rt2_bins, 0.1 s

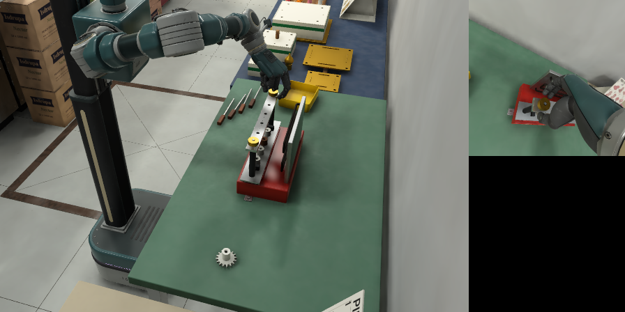R 542 26 195, -1 -1 -100, 94 -34 0, 40, tips 14 20 124, 24 75 125, 7 74 125, -10 41 61, -22 39 55. Base. Camera 733 -1131 918, -20 74 -65, 96 27 1

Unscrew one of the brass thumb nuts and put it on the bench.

0 128 128 127 128 128 84 153 128 128 128 128 127 128 128 128 128 128 128 129 128 129 130 128 128 128
